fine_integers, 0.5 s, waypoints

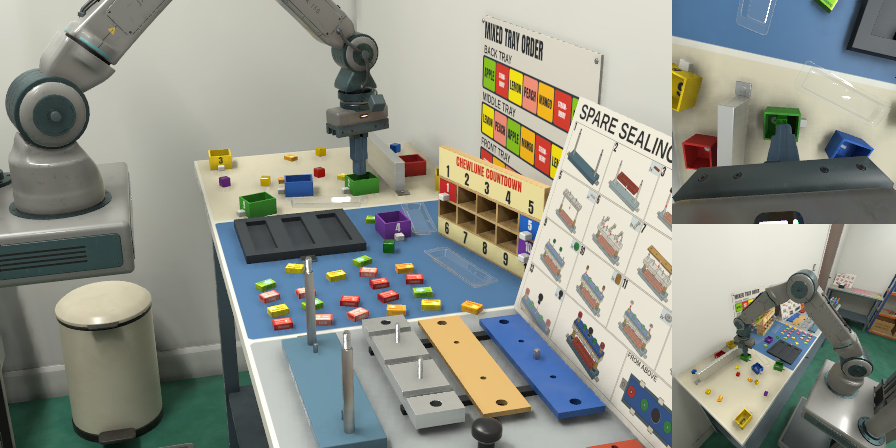R 603 119 48, 2 0 -100, -96 -28 -2, 0. Base. Camera 206 -1472 558, 20 91 -36, 97 -22 -3
60298,11875,4763,-25046,18777,-253,0,0,0,0

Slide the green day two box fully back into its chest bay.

58170,11544,5163,-29630,9574,-962,3774,3,-1,7
